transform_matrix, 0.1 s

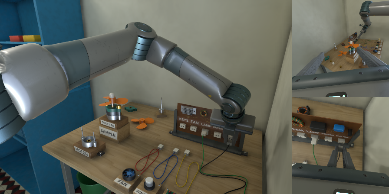R 506 -760 72, 49 -23 -84, -42 -91 0, 17. L 619 52 310, 25 -95 -20, -97 -25 -3, 128. Base. Camera -120 -515 463, 94 13 -33, 13 -99 -1
right matrix: 0.768 -0.416 0.487 0.506 -0.350 -0.909 -0.226 -0.760 0.537 0.003 -0.844 0.072; gripper: 0.017
left matrix: 0.024 -0.968 0.248 0.619 -0.202 -0.248 -0.947 0.052 0.979 -0.027 -0.201 0.310; gripper: 0.128
base: 0.000 0.000 0.000

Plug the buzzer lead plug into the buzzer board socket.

right matrix: 0.761 -0.416 0.497 0.511 -0.349 -0.909 -0.226 -0.762 0.546 -0.001 -0.838 0.072; gripper: 0.000
